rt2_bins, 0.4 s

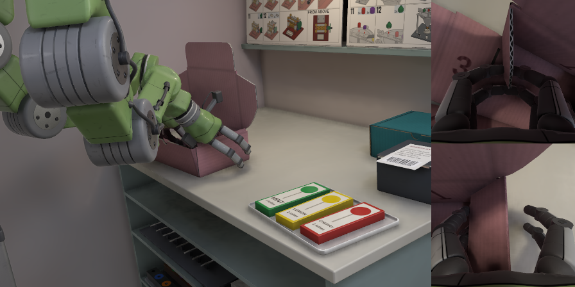R 474 117 910, 64 2 -76, 6 -100 2, 92, tips 19 -65 147, 18 43 144, -18 46 145, -18 -61 147. L 448 312 885, 34 8 -94, 47 -88 10, 0, tips 19 9 131, 18 -5 132, -18 -3 127, -18 8 127. Base. Camera -110 -805 1273, 49 82 -29, 84 -53 -12

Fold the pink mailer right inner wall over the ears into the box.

0 128 128 128 128 128 128 127 128 143 128 128 110 125 128 112 127 128 147 131 128 128 128 128 128 128 255 128 128 128 128 128 128 128 128 128 128 128 128 128 128 128
